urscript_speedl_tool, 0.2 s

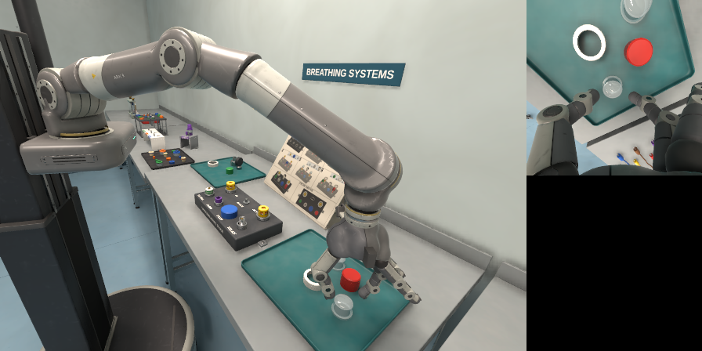R 195 418 384, 4 100 0, 100 -4 1, 50, tips 0 -38 176, 30 124 157, 0 36 178, -30 123 159. Base. Camera 487, 2 39 92, 100 -4 0

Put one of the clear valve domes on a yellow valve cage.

speedl(in_tool([0.004, -0.004, 0.046, 0.00, 0.00, 0.00]), a=5)
rq_move(170)
set_thumb([0.000, 0.000, 0.000])
set_index([0.000, 0.000, 0.000])
set_middle([0.000, 0.000, 0.000])
set_ring([0.000, 0.000, 0.000])
set_base([0.000, 0.000, 0.00])
